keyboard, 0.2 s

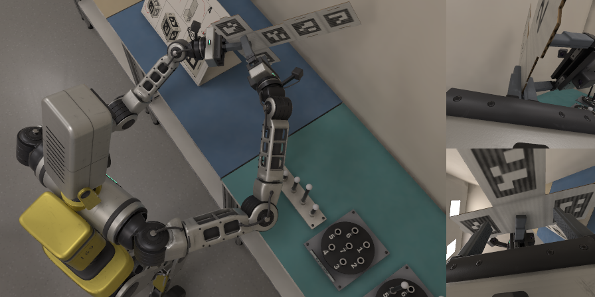R 72 1072 811, -26 8 96, 50 86 6, 110. L 52 1078 844, 97 -23 -5, -3 9 -100, 1. Camera 2265, -1 91 42, 100 2 0

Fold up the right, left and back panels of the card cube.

R> w2 L> x1
